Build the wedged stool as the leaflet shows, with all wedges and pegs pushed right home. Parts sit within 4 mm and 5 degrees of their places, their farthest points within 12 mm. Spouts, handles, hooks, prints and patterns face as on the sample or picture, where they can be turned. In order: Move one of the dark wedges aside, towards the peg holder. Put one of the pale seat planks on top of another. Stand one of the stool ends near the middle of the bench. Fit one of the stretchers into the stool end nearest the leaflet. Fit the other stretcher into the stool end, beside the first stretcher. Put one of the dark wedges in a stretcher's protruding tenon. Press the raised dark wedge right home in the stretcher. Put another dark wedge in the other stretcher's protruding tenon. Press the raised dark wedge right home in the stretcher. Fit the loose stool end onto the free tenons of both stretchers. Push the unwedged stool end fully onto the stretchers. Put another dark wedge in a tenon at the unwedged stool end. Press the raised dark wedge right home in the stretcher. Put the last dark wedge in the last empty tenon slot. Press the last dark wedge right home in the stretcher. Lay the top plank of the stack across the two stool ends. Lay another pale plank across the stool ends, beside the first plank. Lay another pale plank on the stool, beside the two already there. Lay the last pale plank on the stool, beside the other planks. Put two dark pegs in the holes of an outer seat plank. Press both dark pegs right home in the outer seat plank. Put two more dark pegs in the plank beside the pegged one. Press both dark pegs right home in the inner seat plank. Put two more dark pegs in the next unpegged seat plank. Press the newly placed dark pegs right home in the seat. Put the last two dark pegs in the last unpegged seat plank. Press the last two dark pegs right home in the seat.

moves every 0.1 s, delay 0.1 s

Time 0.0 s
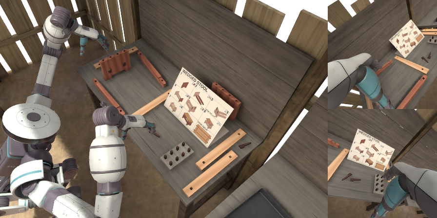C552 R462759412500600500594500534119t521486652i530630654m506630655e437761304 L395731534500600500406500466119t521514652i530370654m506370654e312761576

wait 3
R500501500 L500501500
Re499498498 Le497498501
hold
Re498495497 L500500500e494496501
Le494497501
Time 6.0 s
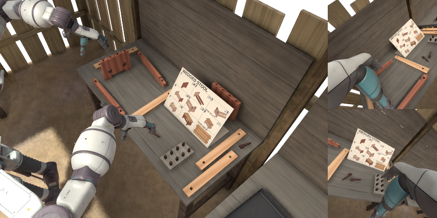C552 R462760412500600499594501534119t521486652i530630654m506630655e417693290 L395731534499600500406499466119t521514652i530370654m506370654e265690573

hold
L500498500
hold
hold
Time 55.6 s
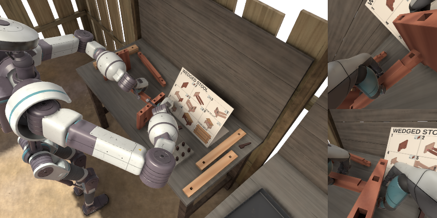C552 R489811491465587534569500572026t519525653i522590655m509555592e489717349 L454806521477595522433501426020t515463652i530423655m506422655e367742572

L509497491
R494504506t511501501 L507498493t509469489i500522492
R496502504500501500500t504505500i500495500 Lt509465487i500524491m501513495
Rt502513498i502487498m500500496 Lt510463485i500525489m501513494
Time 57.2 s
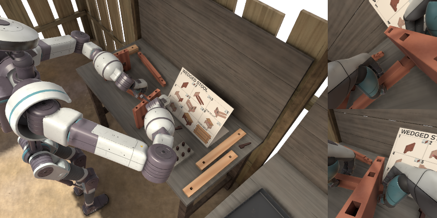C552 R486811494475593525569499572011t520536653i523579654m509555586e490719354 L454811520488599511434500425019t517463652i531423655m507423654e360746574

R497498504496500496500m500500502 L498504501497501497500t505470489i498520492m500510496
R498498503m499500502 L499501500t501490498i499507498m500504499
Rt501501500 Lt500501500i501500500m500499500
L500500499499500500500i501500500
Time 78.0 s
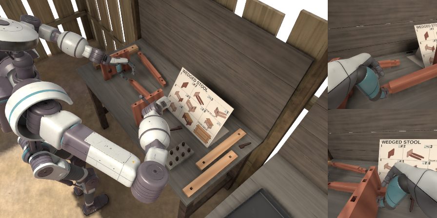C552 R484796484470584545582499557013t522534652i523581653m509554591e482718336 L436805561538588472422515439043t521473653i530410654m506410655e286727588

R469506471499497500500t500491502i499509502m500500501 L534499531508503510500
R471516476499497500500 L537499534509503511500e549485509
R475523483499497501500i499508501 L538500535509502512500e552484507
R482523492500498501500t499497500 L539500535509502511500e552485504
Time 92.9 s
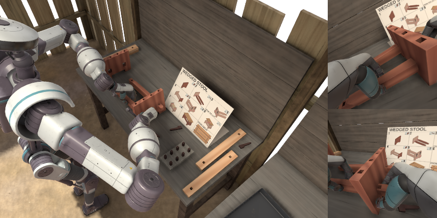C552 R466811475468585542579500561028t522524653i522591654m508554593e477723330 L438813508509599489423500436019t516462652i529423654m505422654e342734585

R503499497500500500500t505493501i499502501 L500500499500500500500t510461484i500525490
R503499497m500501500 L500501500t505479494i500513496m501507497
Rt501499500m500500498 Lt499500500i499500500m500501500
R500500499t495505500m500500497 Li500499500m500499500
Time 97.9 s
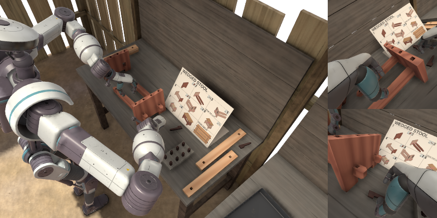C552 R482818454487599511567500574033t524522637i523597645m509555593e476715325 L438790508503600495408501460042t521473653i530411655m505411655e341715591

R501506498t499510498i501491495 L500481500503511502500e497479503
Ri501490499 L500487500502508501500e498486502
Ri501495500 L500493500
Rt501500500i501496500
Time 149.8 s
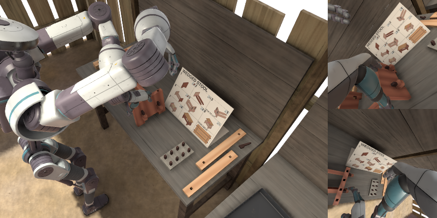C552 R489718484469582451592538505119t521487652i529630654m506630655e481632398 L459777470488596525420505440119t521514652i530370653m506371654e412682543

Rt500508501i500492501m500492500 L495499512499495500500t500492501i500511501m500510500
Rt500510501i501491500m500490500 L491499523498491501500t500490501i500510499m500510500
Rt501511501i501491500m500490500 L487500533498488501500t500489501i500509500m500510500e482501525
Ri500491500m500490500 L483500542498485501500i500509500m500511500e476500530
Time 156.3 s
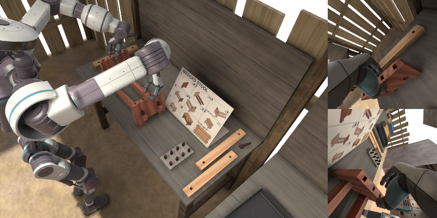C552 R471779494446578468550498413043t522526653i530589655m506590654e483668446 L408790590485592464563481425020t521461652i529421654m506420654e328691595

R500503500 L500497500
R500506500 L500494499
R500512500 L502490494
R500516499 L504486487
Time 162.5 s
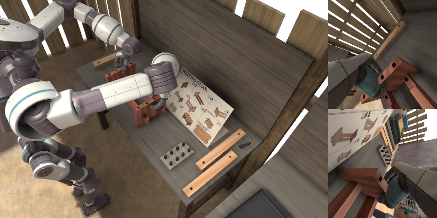C552 R477792486437575480548517414021t518535653i530576654m506577653e492679429 L423789556479593471556487418020t522462652i527420654m505422654e353692589

R500499500 L501498500
R499495500t500501500i500501500m500501500 L500492500i500500499m500499500e499492500
R499488500i500501500m500501500 L499483500t500500499i499500500e499485500
R500478500t500497500i500504500m500505500 L499470500t500504499i499496500m500495499e499469498
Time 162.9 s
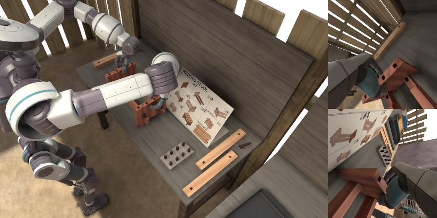C552 R477791486438575480548517414025t517532653i530578654m506578653e492679429 L424787556479593471556487418024t522464653i527418654m505420654e353691589

R500470500t502493499i500510500m500511500 L499463499t500510500i501490501m500490500e498466497
R500465499t504491500i500512500m500512501 L500466500t500511501i503489501e497473497
R499468499t503495500i500507500m500507501 L499479500t500507501i503494501m501495501e498481498
R500477500t502499500 L500491500i502499500e501488498
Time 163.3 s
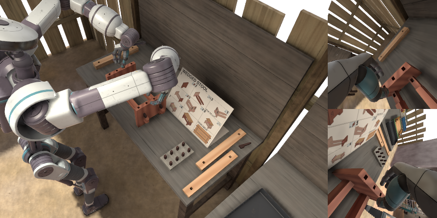C552 R477778486438576480548518414044t520525653i530589654m506590654e492671426 L423773555480594471556487418044t522474653i528408655m505410654e352678588

R501485501500500500500 Li501502500
R501493501 L501500501t500499500
Lt500499500
hold
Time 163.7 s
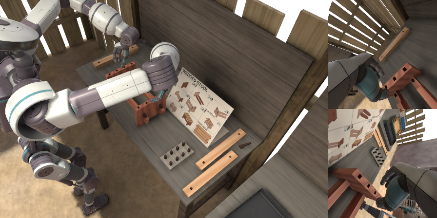C552 R477772486438576481548518414045t521525653i530590654m506591654e491667423 L423772556479593471556487418045t522475653i529409655m506410655e352675588

hold
hold
hold
L500501500
L499502500
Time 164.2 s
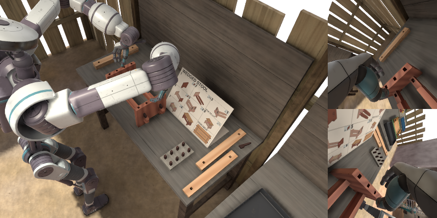C552 R477772486438576481548518414045t521525653i530590654m506591654e491667424 L423772556479593471556487418044t522474653i529409655m506410655e352675588

hold
hold
hold
Lt505498501i501495500m500499500
Lt535481498i502472499m499484504
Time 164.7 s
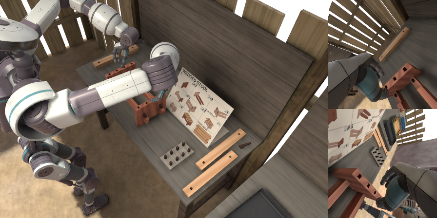C552 R477772486438576480548518414045t521525653i530590654m506591654e491667424 L423772556479593471556487418044t522474653i529409655m506410655e352675588

Lt559456483i504445489m499451502
Lt557434461i506435476m500430489
Lt523426447i506447469m501430473
Lt491441456i504472478m501458477
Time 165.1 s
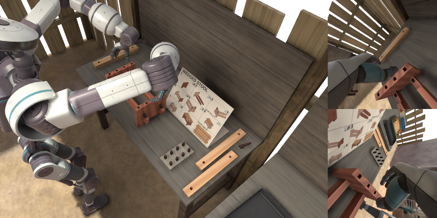C552 R477772486438576480548518414045t521525653i530590654m506591654e491667424 L423772556479593471556487418054t590419627i535343638m505346652e352675588

Lt483466474i501489489m501482486
Lt491489491i499501502m500497497
Lt497508507i492528523m499527516
Lt492527517i487568535m499585518
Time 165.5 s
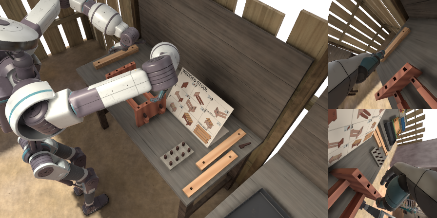C552 R477772486438576480548518414045t521525653i530590654m506591654e491667424 L423772556479593471556487418030t577374592i536328626m506319634e352675588

Lt479544515i491596525m502617476
Lt463552501i498579505m503588444
Lt467543492i501541495m503536448
Lt477527492i500513497
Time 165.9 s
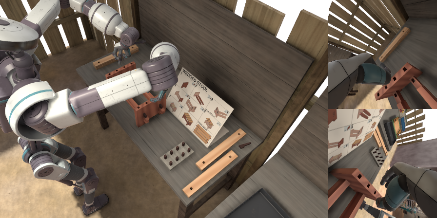C552 R477772486438576480548518414045t521525653i530590654m506591654e491667424 L423772556479593471556487418000t547426607i526436655m508443607e352675588

L500500501t486513496m500501493
Lt489509497i498491502
Rt506503501i500505501 Lt489508497
Rt534518498i502525500m500516504 Lt489510498i498489502
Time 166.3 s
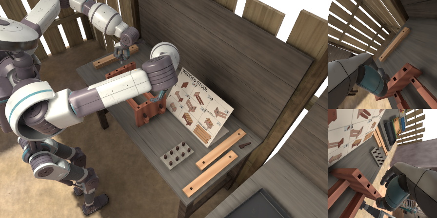C552 R477772486438576480548518414045t521525653i530590654m506591654e491667424 L423772556479593471556487418000t544434605i529456647m508445594e352675588

Rt559543484i504555489m499548502 Lt488513499i497487503
Rt557565463i506570472m500570490 Lt488514498i496484505
Rt525575448i506553471m501570473 Lt488515500i495480507
Rt492560455i504528478m501542477 Lt488514499i495478508
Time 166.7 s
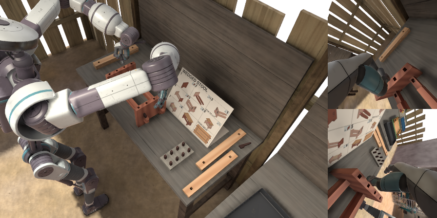C552 R477772486438576480548518414056t590580628i535658637m505653652e491667424 L423772556479593471556487418000t544433606i531462640m508445594e352675588

Rt481534474i502511489m501518487 Lt489515499i494477509
Rt488511494i499500501m500503498 Lt495505497i497490504
Rt497493506i492472523m499473516 Lt498501497i498496503
Rt493475515i487432536m499415518 Lt498500497i498495504
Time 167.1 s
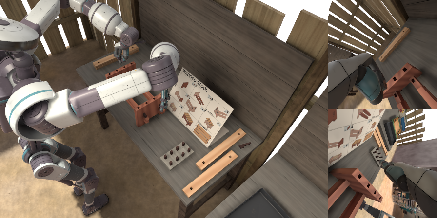C552 R477772486438576480548518414031t576625594i536672625m506681635e491667424 L423772556479593471556487418000t532448604i526438650m508445594e352675588

Rt480459513i491403525m501384475 Lt499499498i499502501
Rt458453502i497421508m503412441 Li500504500
Rt452452496i502452495 Lt499499499
Rt452449493i502481496 Lt499499499i500503500
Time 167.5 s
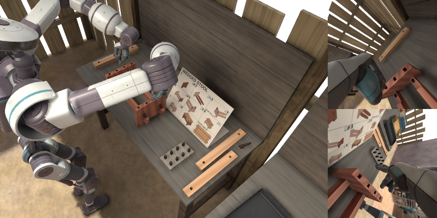C552 R477772486438576481548518414000t577605609i524574657m508557605e491667424 L423772556479593471556487418000t531447601i526438652m508445594e352675588

Rt457451489i500492498m501499494
Rt460452487m500500498 Lt500499499
R500500499501501500500t463454488i499493498 L500500500499499499500t500499499i500501501
R501500498503501500500t463453488 L498500501498499498500i500502500
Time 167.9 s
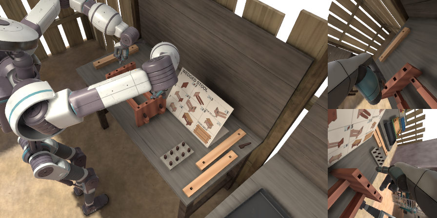C552 R477772486438576481548518414000t573603613i524570656m508555593e491667424 L423772556479593471556487418000t530446600i526440653m508445594e352675588

R501499496506502500500t464453488i498494498 L496500504496499495500i501504499
R502499494509503500500t462450487 L493500506494498491500i500499500
R503499491513504499500t461451491i497494498 L491500508492496488500i500499501
R503500488515504499500t456447494 L489500509490495487500i499498501
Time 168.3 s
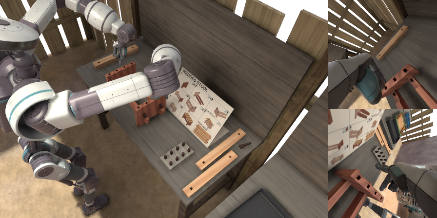C552 R478772485437577491545527415000t581607604i524569656m508555593e493667417 L422772557489593464557476421000t530445600i526442653m508445594e344676590

R503500488517505499500t457448496i497496499 L488501510489496486500
R504500488518505499500t456446494i497497499e506513441 L488503511489496485500i500501500
R504502488518506499500t455445494i497497499e505520438 L489508511488495484500i500501500
R504507487518506500500t457445494i497496499 L489515510488495484500e447518503
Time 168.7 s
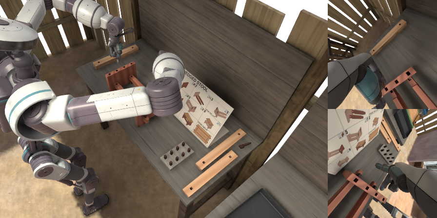C552 R479772481439578515541547421000t581607604i524571657m508555593e496668395 L418773561511586450554453430000t530445600i526440654m508445594e323681595

R504514488518505500500t457445494i498497499 L488524510489495485500
R505519489518505499500t457446494 L489530511489495485500
R503529488517506499500t456446494 L488538510488495485500
R503532488518506499500t454444493i499496499 L489540510488495484500
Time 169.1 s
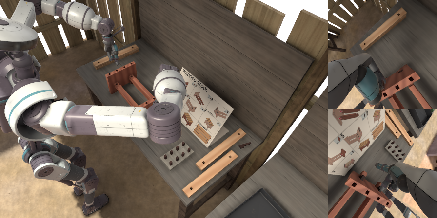C552 R481779477441571539535566433000t581607604i524572657m508555593e496676372 L414783564532571438545431444000t530446600i526440654m508445593e302690595

R504534488518506499500t454443492 L492540508490496485500e469521495
R503536488517505500500t455445494i499496499 L495542503492496487500e481518496
R502537492516505500500t455445494i499496499 L500540497494497491500
R499538497514505499500t455445493e494522482 L504537492496498494500
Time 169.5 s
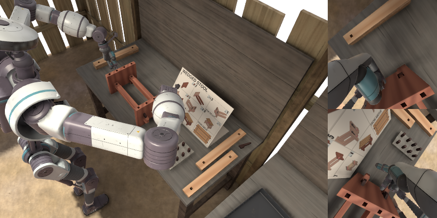C552 R482793474445559559532580450000t581607604i524573657m508555593e492688354 L412799566549554431533416457000t530446600i526440654m508445593e289700593

R495538502510504499500t453443492e499517496 L506531490497498497500
R493535507506502500500t453443492i500496499 L506522492
R493527509503501500500t454445493 L505512495
R494520507t454445493
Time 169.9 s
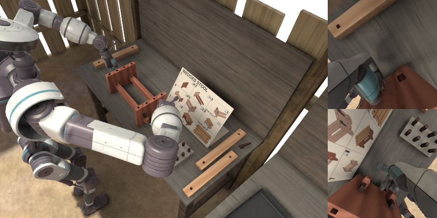C552 R481807476448550569530586460000t581607604i524572657m508555593e491696351 L415810563552549430530413461000t530446600i526440654m508445593e292706593

R496511505t454444492i500496499
Rt452443492
R499501500t452443492i500496499
R500501499t453444493i500496499
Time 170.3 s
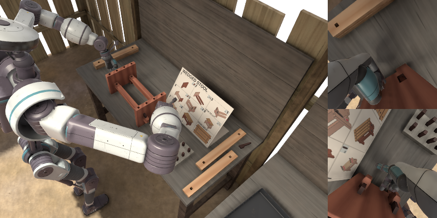C552 R479811477448550569530586460000t581607604i524571657m508555593e493699354 L415811562552550430530413461000t530446600i526440654m508445593e293706593

Rt452443492
Rt453445493
Rt452443492i501496499
R499500501t451443492 L501500499
R499500503t453444492 L502500498
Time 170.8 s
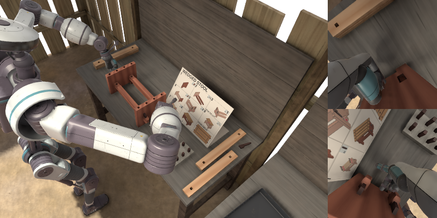C552 R479811477448550569530586460000t581607604i524570656m508555593e493699354 L415811562552550430530413461000t530446600i526440654m508445593e293706593

R498501505t456446490i500498500 L503500496
R497501506t459446485 L504500495
R496501506t460446484i500496499 L506500493501501499500
R496500506t462448485i499494499 L507499492
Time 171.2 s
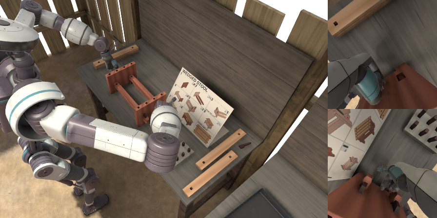C552 R478811479448550569530586459000t574604611i524573657m508555593e493699356 L416811561552550430530413461000t530446600i526440654m508445593e294707594

R497501504t463449486 L508500490500500500500
R498501503t461447488i499494498 L509500487e512499501
R497501504501500500500t458447493i499493498 L511501485e514499502
R496501505t456445493i499492498 L513501483
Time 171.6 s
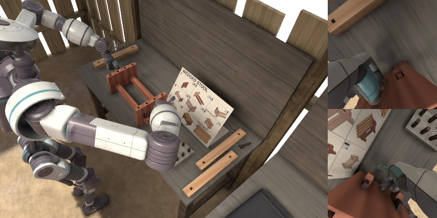C552 R477812480449551569530586459000t581607604i524572657m508555593e494699358 L419811558552550431530413460000t530446600i526440654m508445593e296707594

R496502505t456446494i499491497 L513502481
R495500507t454443492i500489497 L514501480
R494501508t454443492i501487496 L514502478
R495501508t455445493i501484495 L514503481i501503499
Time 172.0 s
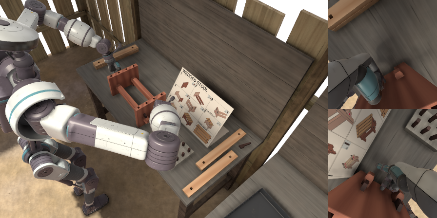C552 R477812481449551569531586459000t581608604i524572657m508555593e494700358 L422811554552550431530413460000t530446600i526439654m508445593e301707594

R495501508t455445493i501485496 L512503483
R494500509t454444492i502484494 L511502484
R492500510t453443492i502483495 L511503483
R491501512t453443492i502483494 L511504483i500502499
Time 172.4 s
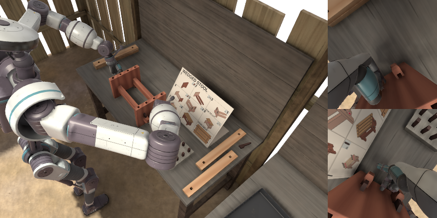C552 R477812481450552569531586458000t581607604i524570656m508555593e494700359 L425811550552551431531414460000t530446600i526439654m508445593e304708595

R490502513t454445493i503481493
Rt452443492i503481493
R489500514t453445493 Li499500500
Rt452443492i503482493
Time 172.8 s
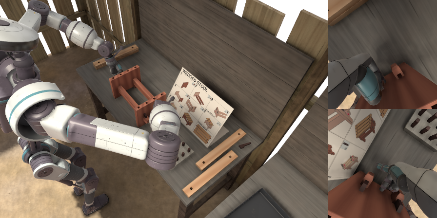C552 R477813480450552569531585458000t581607604i525567655m508555593e494700359 L425811550553551432531414460000t530446600i526441653m508445593e304708595

Rt451443492i503481493
Rt453444492i503480492 L510503485i500501499
Rt453444493i504479492
Rt453445493i504477492
Rt453445493i504477492 L509503485
